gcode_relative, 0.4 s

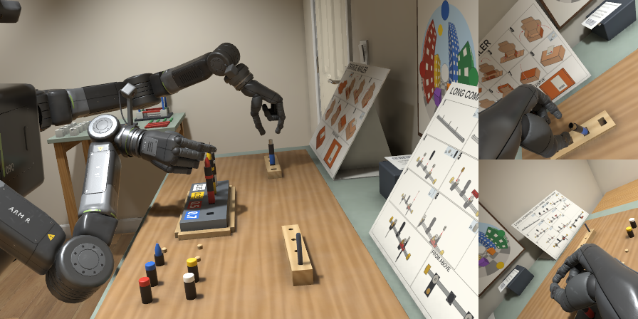R 503 -24 157, 90 31 -30, 34 -94 2, 0, tips 16 41 121, 17 54 122, 6 43 73, -9 40 65, -21 39 59. L 644 282 128, 0 0 -100, -100 0 0, 13, tips 15 -27 124, 15 -67 125, 7 -43 74, -10 -40 66, -21 -39 59. Base. Camera 581 -996 371, -2 97 -24, 100 0 -10

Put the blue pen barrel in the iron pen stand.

T1 G91 G1 X22.7 Y-33.0 Z70.1 A-11.9 B11.5 C11.3 S8.5
T1 M100 (thumb) -0.2 -0.4 -0.2
T1 M100 (index) -0.6 -0.3 0.1
T1 M100 (middle) 0.8 0.0 -0.6
T1 M100 (ring) 0.0 0.3 -0.9
T1 M100 (little) -0.4 0.5 0.4
T2 G91 G1 X0.2 Y-4.6 Z-3.2 A0.0 B0.0 C0.0 S13.2
